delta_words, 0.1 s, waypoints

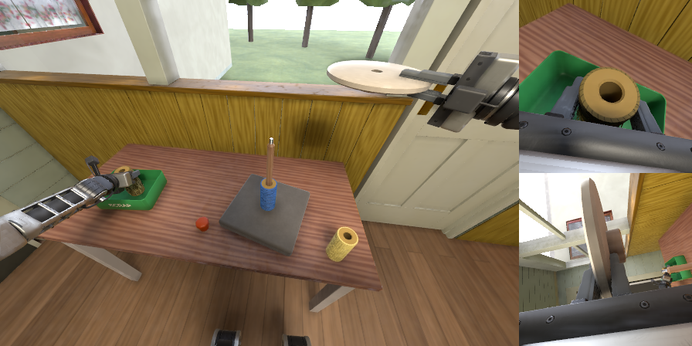R 288 109 372, -67 0 74, 0 100 0, 14. L -536 498 500, -19 50 85, 98 0 22, 57. Base. Head 3 44. Camera 601, 0 70 71, 100 0 0

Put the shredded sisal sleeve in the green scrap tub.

R up 1 ccw 1 close 14 L down 10 tipaway 0 close 6 B500500499 E501500
